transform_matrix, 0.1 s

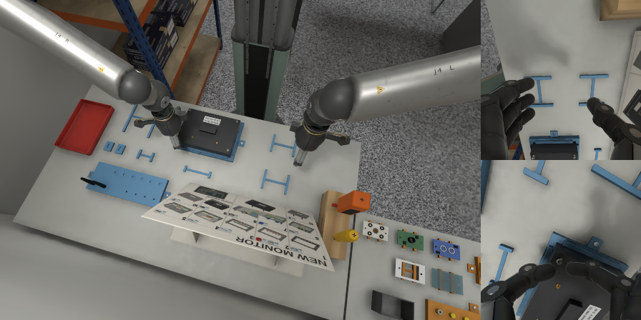R 359 -180 65, 0 -2 -100, -87 -50 2, 11, tips 0 -15 129, 23 102 130, 0 14 131, -23 101 131. L 330 225 130, -1 0 -100, 99 -11 -1, 69, tips 0 44 145, 23 -43 147, 0 -43 147, -23 -43 147. Base. Camera 642 134 789, -33 -11 -94, -27 96 -2
right matrix: 0.497 -0.868 -0.005 0.359 -0.868 -0.497 -0.023 -0.180 0.017 0.016 -1.000 0.065; gripper: 0.011; thumb: 0.000 -0.015 0.129; index: 0.023 0.102 0.130; middle: 0.000 0.014 0.131; ring: -0.023 0.101 0.131
left matrix: 0.107 0.994 -0.008 0.330 0.994 -0.107 0.004 0.225 0.003 -0.008 -1.000 0.130; gripper: 0.069; thumb: 0.000 0.044 0.145; index: 0.023 -0.043 0.147; middle: 0.000 -0.043 0.147; ring: -0.023 -0.043 0.147
base: 0.000 0.000 0.000

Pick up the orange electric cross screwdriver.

right matrix: 0.497 -0.868 -0.005 0.359 -0.867 -0.497 -0.023 -0.180 0.017 0.016 -1.000 0.070; thumb: 0.000 -0.016 0.129; index: 0.023 0.102 0.129; ring: -0.023 0.103 0.129
left matrix: 0.107 0.994 -0.008 0.330 0.994 -0.107 0.004 0.225 0.004 -0.008 -1.000 0.130
